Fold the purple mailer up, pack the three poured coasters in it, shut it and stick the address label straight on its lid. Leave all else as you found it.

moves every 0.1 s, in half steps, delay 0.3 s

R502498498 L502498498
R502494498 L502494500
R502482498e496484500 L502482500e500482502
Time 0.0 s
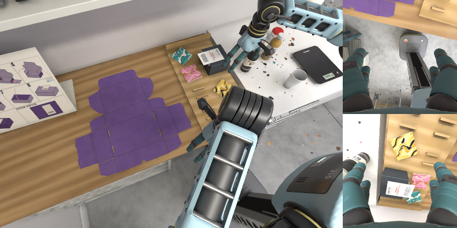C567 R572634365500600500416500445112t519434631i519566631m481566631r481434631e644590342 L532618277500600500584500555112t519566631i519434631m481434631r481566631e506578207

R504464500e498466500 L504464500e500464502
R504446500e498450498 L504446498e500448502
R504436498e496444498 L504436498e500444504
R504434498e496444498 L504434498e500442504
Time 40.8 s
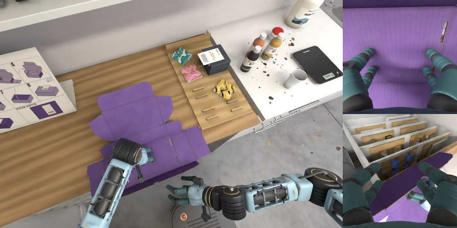C567 R510674246431571514430439463064t519460631i519540631m481540631r481460631e622644247 L470681272500600500406500467087t518552631i519449631m481449631r481552631e451624198

R538494528461500509500
R545492539473500507500
R552490548 Li500502501
R543484555 Lt500497500
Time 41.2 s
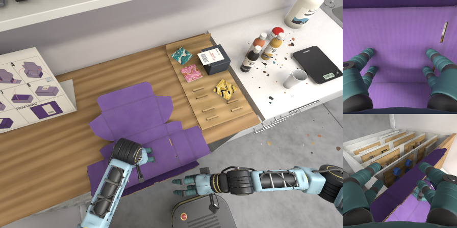C567 R515674249426567494435426483064t519460631i519540631m481540631r481460631e631641249 L470681272500600500406500467087t518552631i519449631m481448631r481552631e451624198

R521480558
R495478557
R474476553 Lt500496501
R459478547
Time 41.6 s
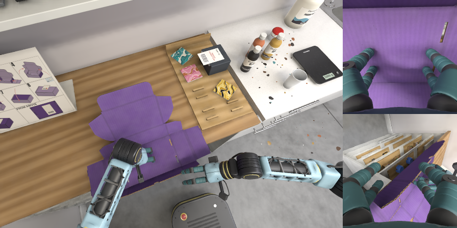C567 R523672257424564488437423490064t519460631i519540631m481540631r481460631e639636251 L470681272500600500406500467087t518552631i519449631m481449631r481552631e451624198

R451478542
R444480537500500500500 Lm500501500
R441482529 Li500502500
R442484523
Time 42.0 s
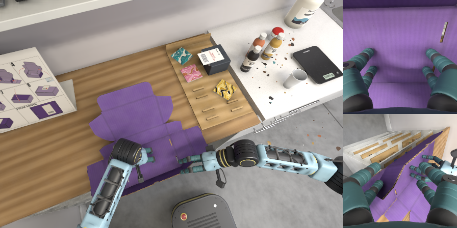C567 R518668266424564488437423490064t519460631i519540631m481540631r481459631e635634255 L470681272500600500406500467087t519552631i519449631m481448631r481552631e451624198

R444484519r500502500
R447490508 Lm500501500
R447494496r500501500e453492510
R450500484t500503500
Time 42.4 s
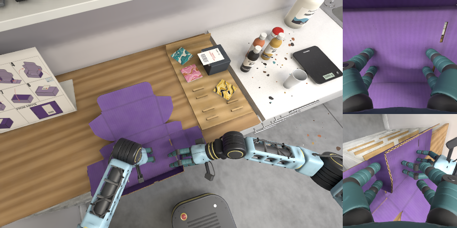C567 R509665271425564487436423490065t519459631i519540631m481540631r481459631e625633258 L470681272500600500406500467087t519552631i519448631m481448631r481552631e451624198

R455504475t500504500
R464506472
R475508475 Li500502501
R486506482
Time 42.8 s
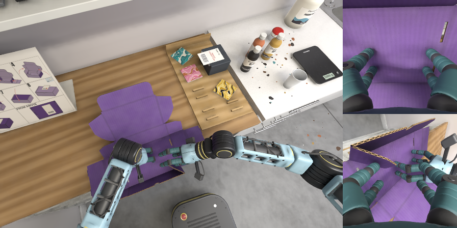C567 R500664270425564487436424490065t519459631i519540631m481540631r481460631e617632259 L470681272500600500406500467087t519552631i519448631m481448631r481552631e451624198

R493504489
Rt500500501
hold
hold
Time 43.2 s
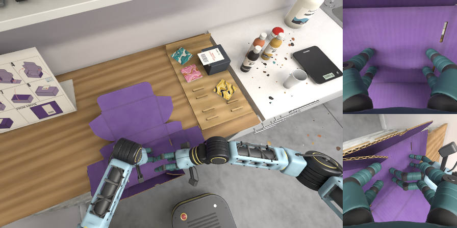C567 R496665266424564488437423490062t519461631i519540631m481540631r481460631e613633259 L470681272500600500406500467087t519551631i519448631m481448631r481552631e451624198

Rt500499500
hold
Lr500500501
L501516494
R500500498t500499500 Li500503501 B501500500
R501500494 L503516490 B503500500
R505500489t500498499 L504516485 B505500500
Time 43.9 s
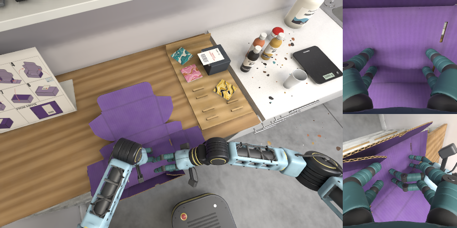C567 R496665266424564488437423490062t518461632i519540631m481540631r481460631e613633259 L470681272500600500406500467087t519551631i519448631m481448631r481552631e451624198

R506502485 L506516481 B507501500
R508502481 L507516477 B509501500
R507502475 L509518473 B511500501
R509502473 L511518471m500501501 B512500501
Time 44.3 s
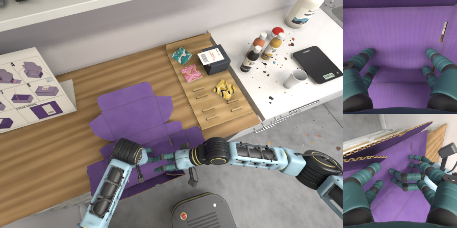C567 R496665266424564488437423490063t518460631i519540631m481540631r481460631e613633260 L470681272500600500406500467087t519551631i519448631m481448631r481552631e450624198

R510500469 L512518468 B514501501
R512500466 L512518466r500500499 B515501500
R512500466t500500501 L512518464 B515501500
R512502466t500501501 L514518464 B516501501
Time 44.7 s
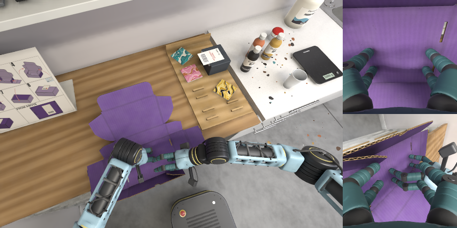C567 R496665266424564488437423490064t518459631i519540631m481540631r481460631e613634263 L470681272500600500406500467087t519551631i519448631m481449631r481551632e447624199

R512502464 L514518462t499497500 B516501501
R512502462 L514518462m500501500 B516501500
R512502464 L512518464 B516501500
R512500464t501500500 L512516464i500504501 B515501501
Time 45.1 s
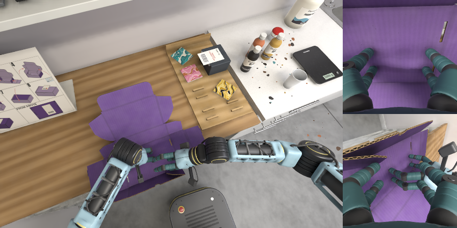C567 R496665266424564488437423489064t518459631i519540631m481540631r481460631e613635268 L470681272500600500406500467087t519551631i519448631m481448631r481551631e443624200

R512500468 L512516468 B514501501
R511500471 L511516471t499498501r500501501 B513500500
R509502473 L509516473 B511500500
R509502477 L509516477 B509501501
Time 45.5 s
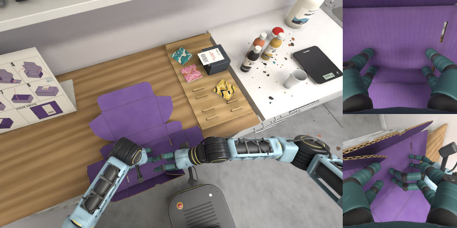C567 R496665266424564488437423489064t519460631i519540631m481540631r481460631e613637273 L470681272500600500406500467087t519551631i519448631m481448631r481551631e439623202

R508500479500502500500 L508516479 B508501501
R504500483t499500499 L506516481 B506500500
R503500488 B504500500
L503518492500500500500
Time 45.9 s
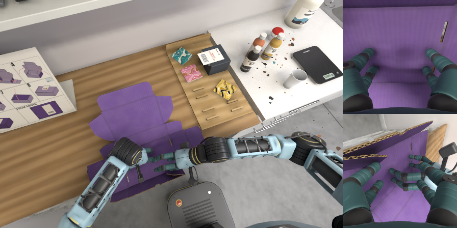C567 R496665266424564488437423489063t519460631i519540631m481540631r481460631e613638276 L470681272500600500406500467087t518552631i519449631m481449631r481552631e436623203

L501516494
Lm500499500
hold
Rt500499501 Lt500497501
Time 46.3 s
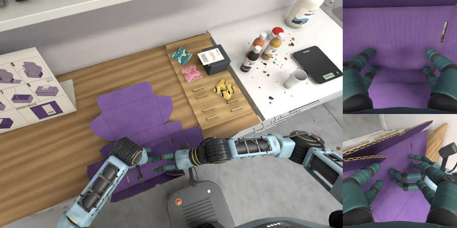C567 R496665266424564488437423490063t518460630i519540631m481540631r481460631e613639277 L470681272500600500406500467087t518552631i519449631m481449631r481552631e435622204

hold
hold
Rt501500500
Lr500499500
hold
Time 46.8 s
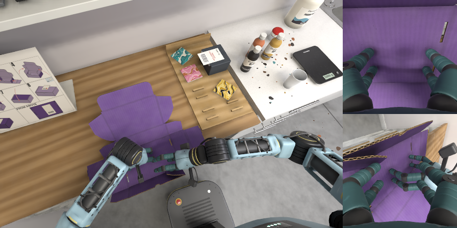C567 R496665266424564488437423490064t518460631i519540631m481540631r481460631e613639277 L470681272500600500406500467087t518551631i519448631m481449631r481552631e435622204

R500500498
hold
hold
R516494514 Lt501498500i500504500
R534490528
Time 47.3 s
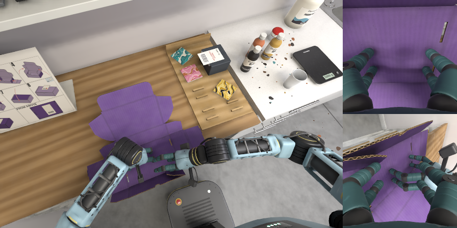C567 R496665266424564488437423490063t519460631i519540631m481540631r481460631e613639277 L470681272500600500406500467087t518551631i519448631m481449631r481551631e435622204

R550490534
R560494527
R561494509 Li500504501
R562494497502496500500t499497500i500503500m500503500r500497500
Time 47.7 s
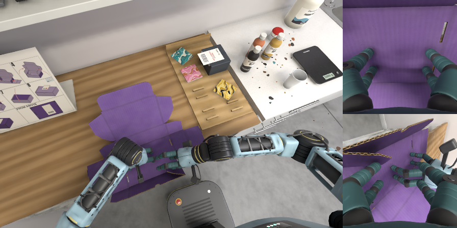C567 R499664269424564488437423490063t519460631i519540631m481540631r481460631e616638278 L470681272500600500406500467087t518551631i519448631m481448631r481551631e435622204

R554502512516482502500
R547510537535464504500 Lt501498501
R539516560547452505500t500499500
R538518570551448506500
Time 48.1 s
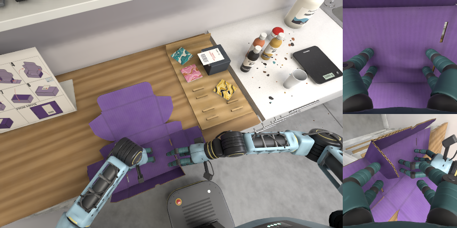C567 R510663271424564488437423488065t519459631i519541631m481541631r481459631e626635278 L470681272500600501406500467087t518551631i519448631m481449631r481552631e435622204

R539518574553446506500
R537518574553446506500
R531518577549450506500
R520518580543456505500 Lm500499500
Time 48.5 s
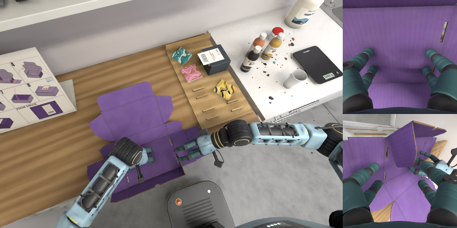C567 R517665281425565485448429453069t518458631i519542631m481543631r481458631e633629281 L470681272500600500406500467087t519552631i519448631m481449631r481552631e435622204

R495520591531470504500
R469520594
R437520566
R418514526 Li500503502
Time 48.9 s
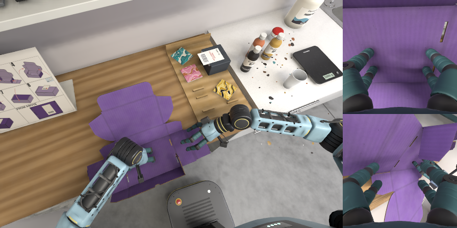C567 R521669294428566482468444424069t518457631i519542631m481543631r481458631e635625282 L470681272500600500406500467087t519552631i519449631m481449631r481552631e435622204

R437500481
R467484456
R483476440 Li500503501
R480476436i500496500m500495500r500505500e502494504 Lr500499500
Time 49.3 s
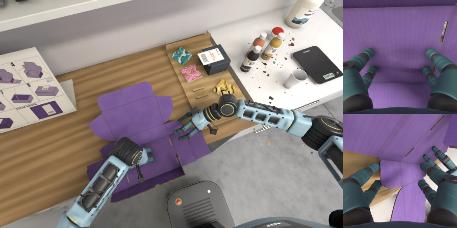C567 R511672304428566481472447420070t518457631i519542631m481543631r481457631e623627286 L470681272500600500406500467087t519552631i519449631m481449631r481552631e435622204

R475482443t500510501i500490500m500490500r500511500
R472482449t500512501i500488500m500488500r500513500 Li500499500r500498500
R475482457t500503500i500503500m500503500r500498500 Lt499496500i500498500
R475476459t500498500 Li500498500
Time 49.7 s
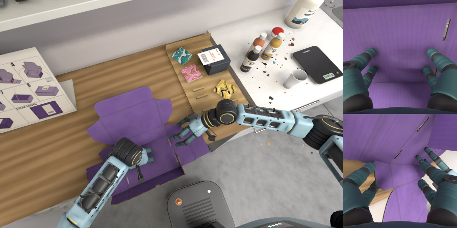C567 R510668296428568483470449420073t519452630i519541631m481541631r481457631e623626286 L471681271501600500406501467085t520553631i519452632m481448631r481552631e435622203

R465476462i500509500m500509500r500493500
R454476465r500496500 Lt499498501m500501500
R443486477 Li500498501
R438498489r500501500 Lt499498501r500501501
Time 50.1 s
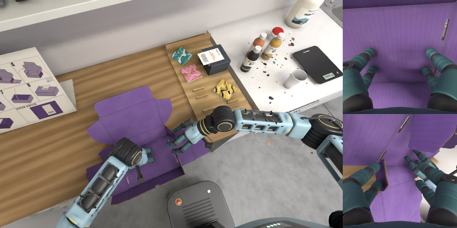C567 R505665288428567482471448420065t519459631i519540631m481540631r481457631e621625287 L470681271500600500406500467085t519551631i519450631m481448631r481551631e435622203

R440510501r500503500 Li500497501
R445516509
R459518513r500504500 Lr500501500
R471516511 L502518498i500496500
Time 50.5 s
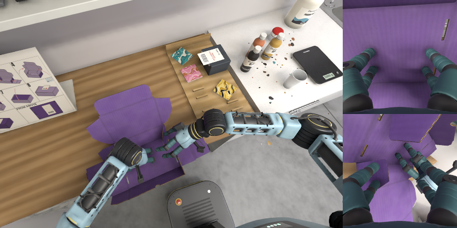C567 R496663285428567482472447420069t519458631i519542631m481543631r481453631e613626288 L470681271500600500406500466085t519551631i519450631m481448631r481551631e435622204

R485512508r500503500 Lt499499500
L502516498r500502500
Rr500502500 Li500495499
hold
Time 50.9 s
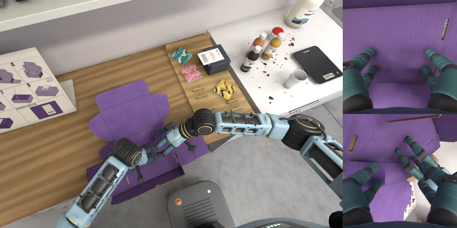C567 R489666286428567482472447420069t519458631i519542631m481543631r481457631e605627287 L470681271500600500406500466084t519551631i519450632m481449631r481551631e435622204

Lt499500500
L502516498500502500500
Li500494499r500503499
Rr500499500
